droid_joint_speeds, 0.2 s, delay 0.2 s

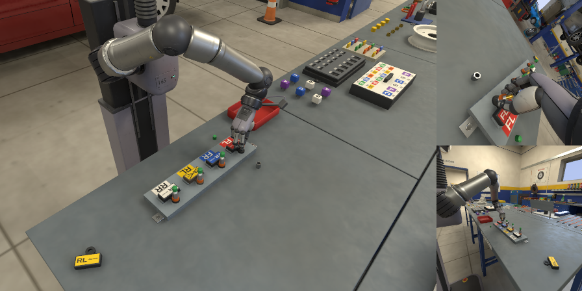R joints 125 -6 49 90 116 87 -26, 450 21 903, 0 0 -100, 18 -98 0, 11, tips 13 27 105, 20 50 106, 6 51 106, -9 35 49. Torso joints 714. Base. Camera 852 -548 1524, -49 55 -68, 72 69 4

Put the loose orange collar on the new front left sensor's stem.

[-0.01, 0.00, -0.01, 0.01, -0.01, -0.01, 0.01, 1.00, 0.000, 0.000, 0.000, 0.000, 0.000, 0.000, 0.000, 0.000, 0.000, 0.000, 0.000, 0.000, 0.000, 0.000, 0.000, 0.00]
